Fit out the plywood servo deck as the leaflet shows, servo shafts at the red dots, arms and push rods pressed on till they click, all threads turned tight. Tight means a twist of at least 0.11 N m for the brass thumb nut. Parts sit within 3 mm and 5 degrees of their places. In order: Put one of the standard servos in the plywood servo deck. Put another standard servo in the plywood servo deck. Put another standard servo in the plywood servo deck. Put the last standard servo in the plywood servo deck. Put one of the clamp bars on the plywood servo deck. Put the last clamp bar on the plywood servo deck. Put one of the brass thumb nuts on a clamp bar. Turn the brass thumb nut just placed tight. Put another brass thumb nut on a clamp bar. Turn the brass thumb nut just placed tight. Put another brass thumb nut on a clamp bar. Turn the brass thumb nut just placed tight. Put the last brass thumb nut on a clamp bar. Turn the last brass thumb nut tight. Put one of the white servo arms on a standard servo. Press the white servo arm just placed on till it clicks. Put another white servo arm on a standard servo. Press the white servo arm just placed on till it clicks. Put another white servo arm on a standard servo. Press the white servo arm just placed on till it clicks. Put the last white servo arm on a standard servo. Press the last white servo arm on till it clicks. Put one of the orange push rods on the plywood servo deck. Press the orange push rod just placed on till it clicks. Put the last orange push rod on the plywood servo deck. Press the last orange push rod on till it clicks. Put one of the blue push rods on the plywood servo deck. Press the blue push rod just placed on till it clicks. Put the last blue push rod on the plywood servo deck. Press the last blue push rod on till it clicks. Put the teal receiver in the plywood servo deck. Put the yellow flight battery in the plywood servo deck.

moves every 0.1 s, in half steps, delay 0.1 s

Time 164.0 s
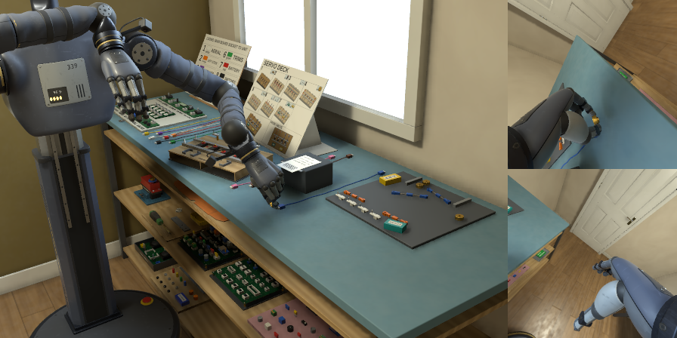C523 R431590567500600499553500415096t515488623i521606624m504606625r487607622l472604602e355542538 L509674604533592519452499587006t515468624i515438625m507455562r490458556l478459551e475623697

L489506487523500458500
L489506487523500458500
L491508488521500461500
L494512491515500472500
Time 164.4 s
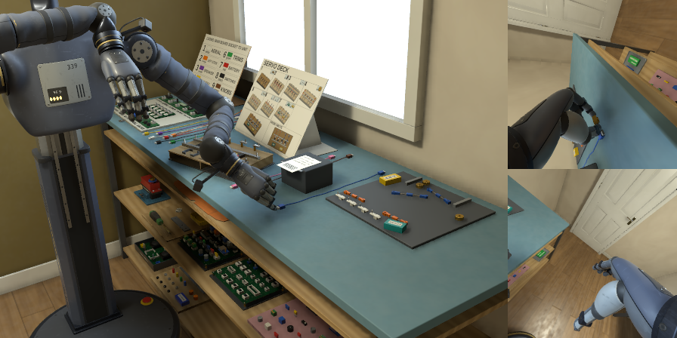C523 R431590567500600499553500415096t515488623i521606624m504606625r487607622l472604602e355542538 L508674602559573534451499587006t515468624i515438625m507455562r490458556l478459551e471632687

L496518495510500483500
L498518499505502491500
L500516500
L500512500
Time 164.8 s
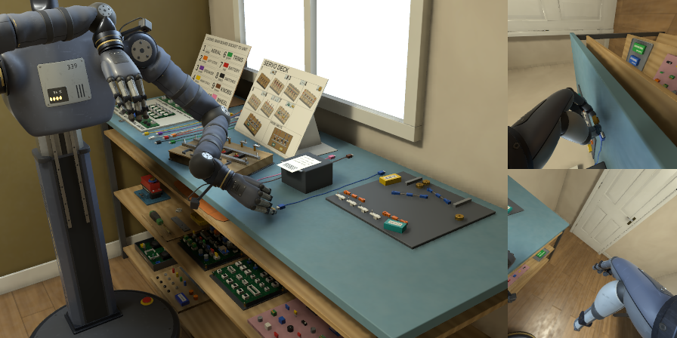C523 R431590567500600499553500415096t515488623i521606624m504606625r487607622l472604602e355542538 L508677601569560539451499587006t515468624i515438625m507455562r490458556l478459551e468636683

L498508499
hold
hold
hold
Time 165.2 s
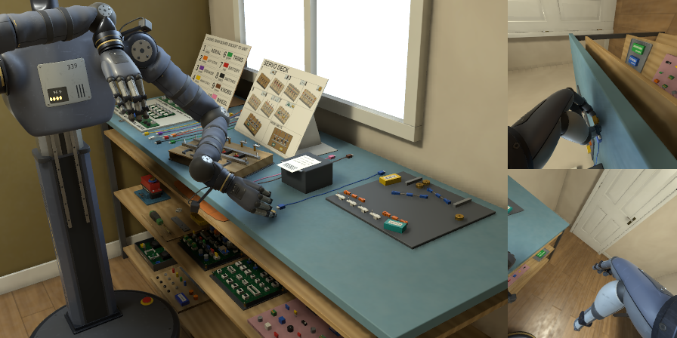C523 R431590567500600499553500415096t515488623i521606624m504606625r487607622l472604602e355542538 L508678601570560539452500588006t515468624i515438625m507455562r490458556l478459551e467637683

Lt500493498i501506498
Lt500501500i500501500
Lt500502500i500499500
Lt500503500i500497500
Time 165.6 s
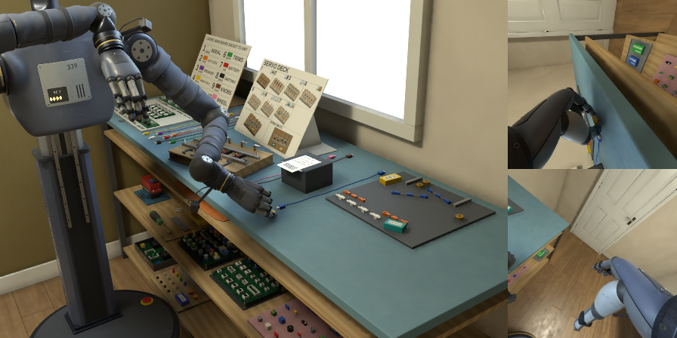C523 R431590567500600499553500415096t515488623i521606624m504606625r487607622l472604602e355542538 L508679601570560539452499588007t515469624i515437625m507455562r490458556l478459551e467637683

Lt500503500i500496500
Lt500506500i500494500m500500502r500501502l500501502
Lm500501506r500503503l500501504
Lr500501506l500501503
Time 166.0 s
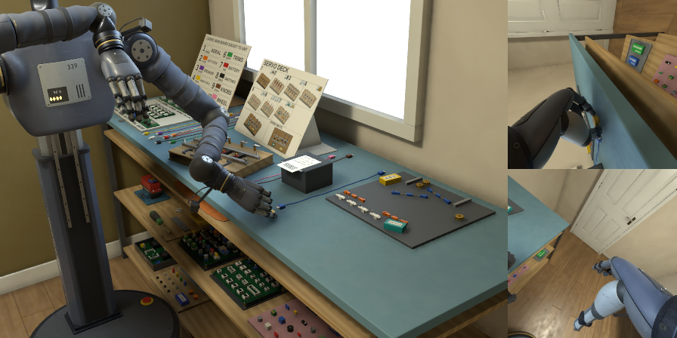C523 R431590567500600499553500415096t515488623i521606624m504606625r487607622l472604602e355542538 L508679601570560539452499588014t515473624i515433625m507455562r490458557l478459552e467637683

L500500500m499500506r500501504l501501505
Lm499500506r500500503
Lr500500502l501501504
Lm500500502r500500502l500500502
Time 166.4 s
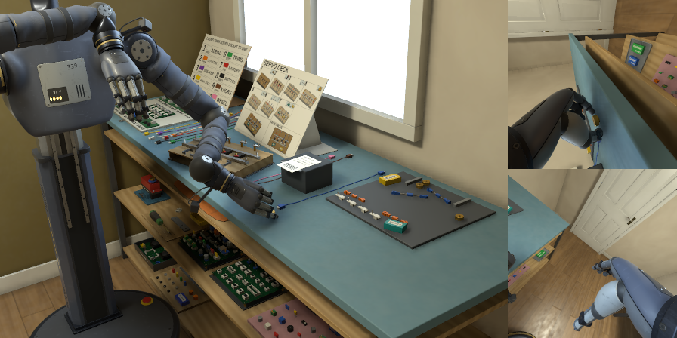C523 R431590567500600499553500415096t515488623i521606624m504606625r487607622l472604602e355542538 L508679601570560539452499588018t515476624i515430625m506456570r490460562l479461557e467637683

Lm500500502r500500502
Lr500500502l500500501
Lr500500502
L500496500
L500492500m500500501
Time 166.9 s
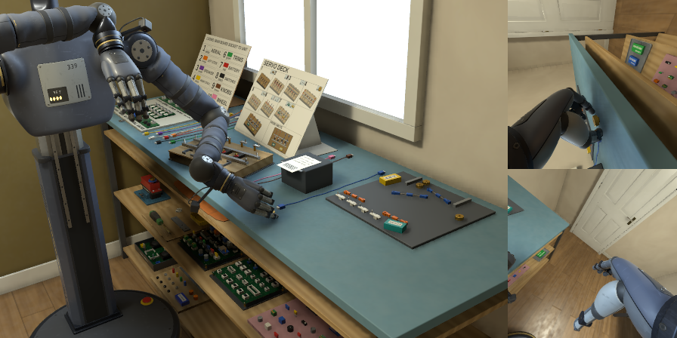C523 R431590567500600499553500415096t515488623i521606624m504606625r487607622l472604602e355542538 L508679601570560539452499588018t515477624i515430625m506456574r490460566l479461560e467637683

L500484500
L500476500499500502500
L502468501495498509500
L503464502488498521500
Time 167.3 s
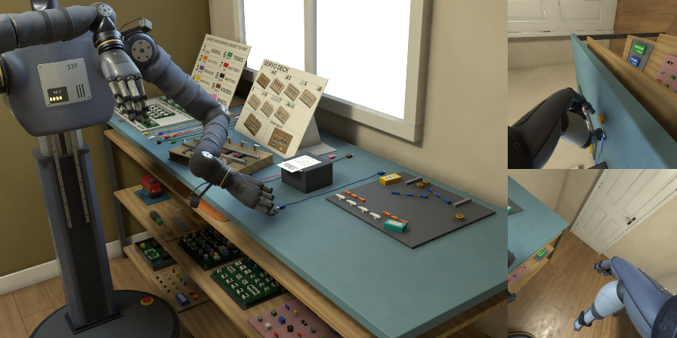C523 R431590567500600499553500415096t515488623i521606624m504606625r487607622l472604602e355542538 L508675601569562538452500588018t515477624i515430625m506456574r490460566l479461560e468636683

L505464503482500534500
L507466504475500545500
L509468505469500556500e531446545
L510470506467500562500e530440551
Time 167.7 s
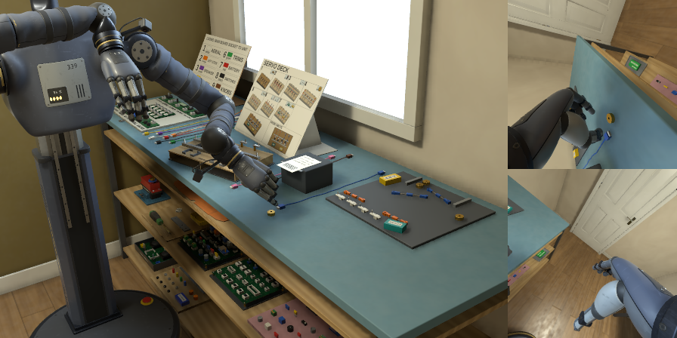C523 R431590567500600499553500415096t515488623i521606624m504606625r487607622l472604602e355542538 L508668601549583528451500587018t515477624i515430625m506456574r490460566l479461560e472630688

L509472505466500559500
L509476505470500554500
L507482504477500542500
L504486500482500529500
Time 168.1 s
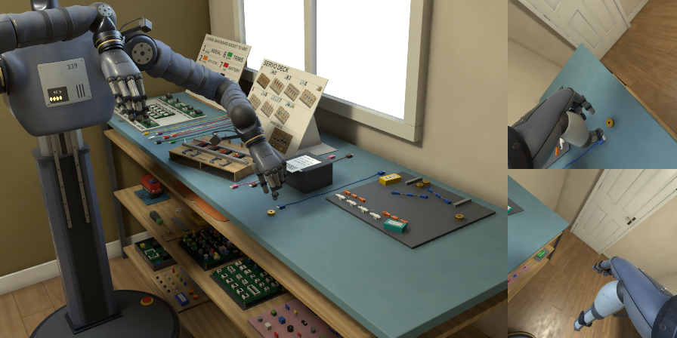C523 R431590567500600499553500415096t515488623i521606624m504606625r487607622l472604602e355542538 L508664601514599509452499588018t515477624i515430625m506456574r490460566l479461560e477619698

L502494501490500517500
hold
hold
hold
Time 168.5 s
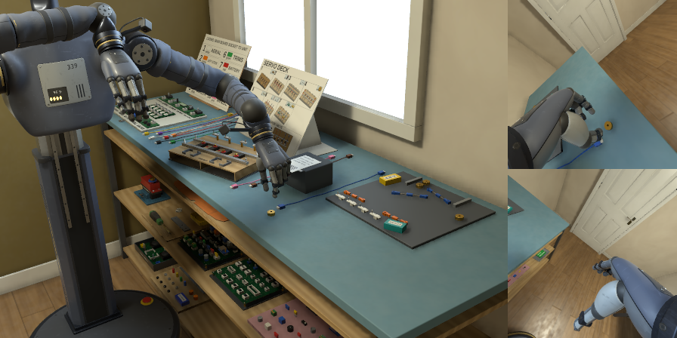C523 R431590567500600499553500415096t515488623i521606624m504606625r487607622l472604602e355542538 L509662601500600500452500588018t515477624i515430625m506456574r490460566l479461560e478616701

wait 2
L500494500
L501488498
L504480493500498500500
L507476485500494500500
L516478465500488500500
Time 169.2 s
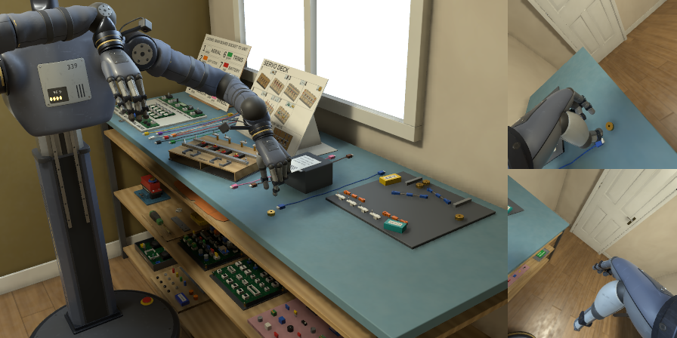C523 R431590567500600499553500415096t515488623i521606624m504606625r487607622l472604602e355542538 L509660601500600500451500587018t515477624i515430625m506456574r490460566l479461560e478615700

L526486450500482500500
L532496440500478500500
L533506438500478500500
L526506450500484500500
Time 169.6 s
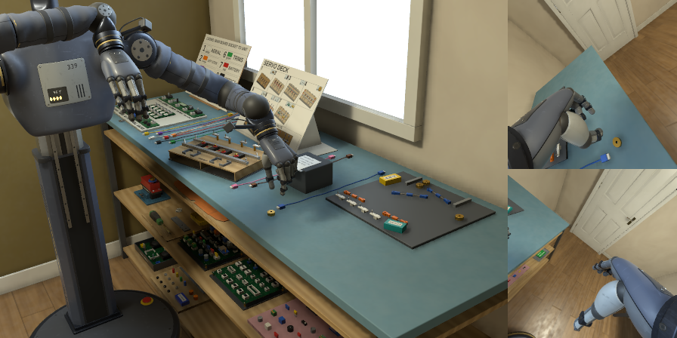C523 R431590567500600499553500415096t515488623i521606624m504606625r487607622l472604602e355542538 L514657591500600500441500581018t515477624i515430625m506456574r490460566l479461560e480621688

L515504467498490499500
L507502485
L502500497500498500500
hold
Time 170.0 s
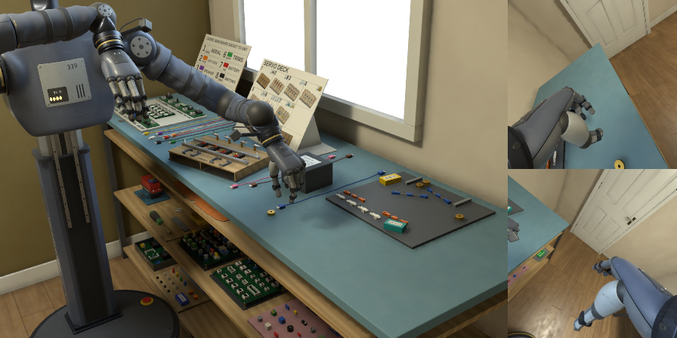C523 R431590567500600499553500415096t515488623i521606624m504606625r487607622l472604602e355542538 L518658584499600500435500576018t515477624i515430625m506456574r490460566l479461560e480625678

hold
hold
Lt500504501i500495501m500500504
L499500502t500515502i501487502m499499519
Lt500526501i503474501m498472544
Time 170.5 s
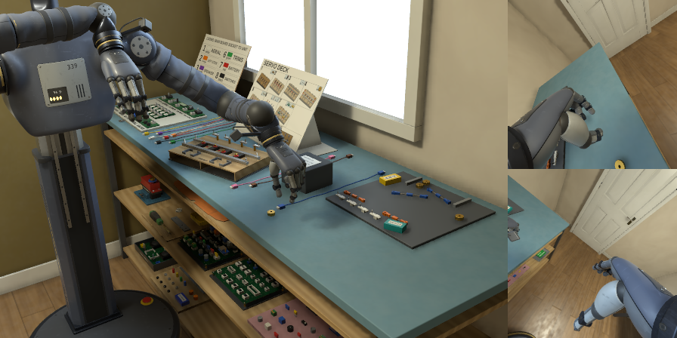C523 R431590567500600499553500415096t515488623i521606624m504606625r487607622l472604602e355542538 L518658584499600500434499575019t515477624i515429625m506456575r490460566l479461560e480624678

Lt500529498i506474499m499448545
Lt500522496i507479497m499441529
Lt500512497i506489497m502465508
Lm502482500
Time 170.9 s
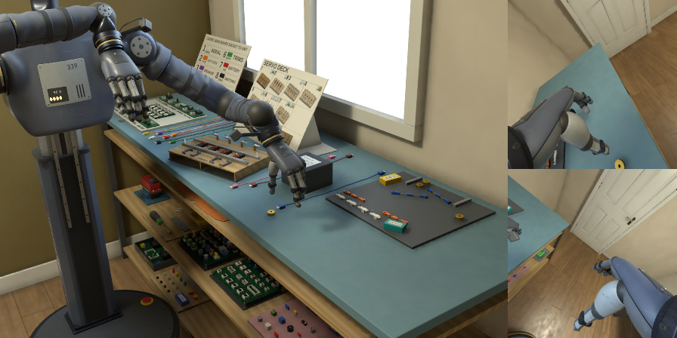C523 R431590567500600499553500415096t515488623i521606624m504606625r487607622l472604602e355542538 L518658584499600500434499575086t515507624i521400626m505411625r490460566l479461560e480624678

Lt500502500
Li500499500
hold
hold
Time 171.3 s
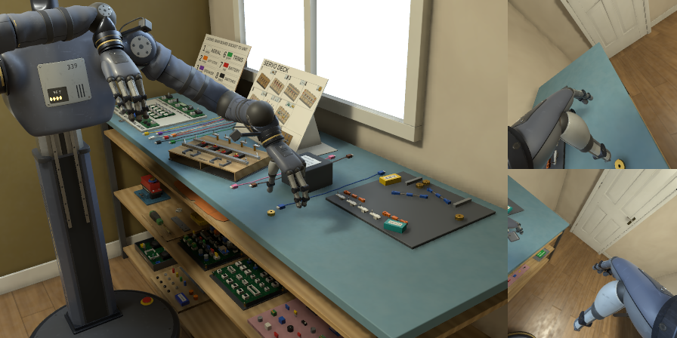C523 R431590567500600499553500415096t515488623i521606624m504606625r487607622l472604602e355542538 L518658584499600500434499575096t515512623i524394624m506394625r490460566l479461560e480624678

B492500500
B478500500
B464500500
B457500500
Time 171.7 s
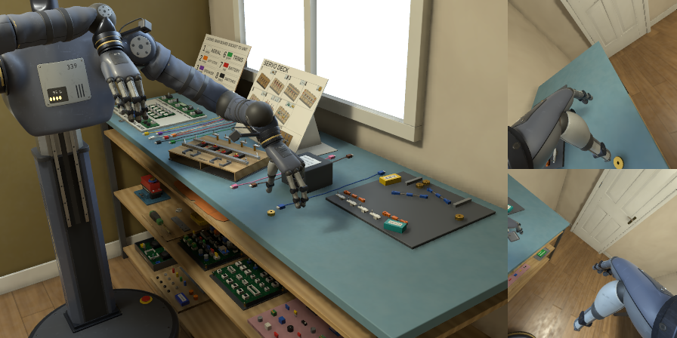C523 R430591569499600500553500415096t515488623i521606624m504606625r487607622l472604602e352542541 L517659586499600501434499575096t515512623i524394624m506394625r490460566l479461560e478624682

B460500500
B472500499
hold
hold
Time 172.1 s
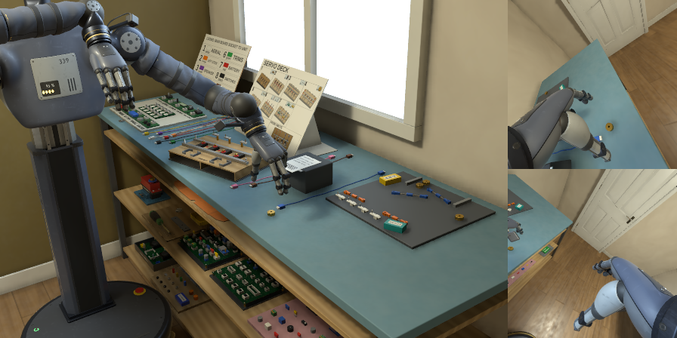C523 R419589586500600499553499415096t515488623i521606624m504606625r487607622l472604602e344542555 L506657602500600500434500575096t515512623i524394624m506394625r490460566l479461560e470624695

hold
hold
hold
hold
